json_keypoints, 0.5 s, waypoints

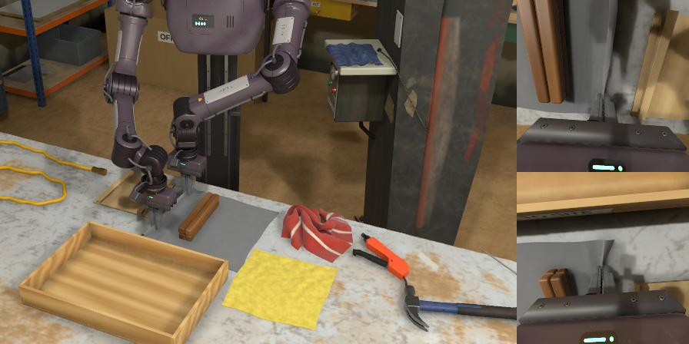R 482 -155 30, 0 -1 -100, -38 -93 1, 2. L 306 -80 30, 0 -1 -100, -39 -92 1, 2. Base. Camera 1945 68 1114, -85 3 -53, 2 100 3
{"right": {"points": [481.9, -153.5, 149.8, 486.0, -144.5, 29.7, 477.5, -165.2, 30.0]}, "left": {"points": [306.7, -79.7, 150.0, 302.0, -90.7, 30.0, 310.8, -70.1, 29.9]}, "base": [0.0, 0.0, 0.000]}

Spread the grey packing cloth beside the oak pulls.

{"right": {"points": [494.8, -124.3, 173.1, 493.9, -125.6, 52.5, 484.8, -147.8, 55.2]}, "left": {"points": [318.6, -50.9, 172.9, 308.3, -73.5, 54.9, 317.7, -51.4, 52.3]}, "base": [0.0, 0.1, 0.000]}
